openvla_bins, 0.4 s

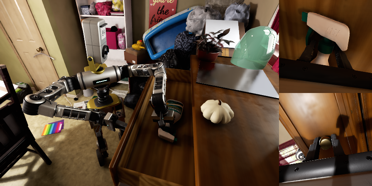R -64 186 725, 93 26 -25, 1 68 73, 30. L 154 201 756, 30 82 49, -88 5 47, 51. Camera 642, -1 -80 -60

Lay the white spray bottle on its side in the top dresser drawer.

128 128 128 128 128 128 0 121 103 115 126 130 125 117
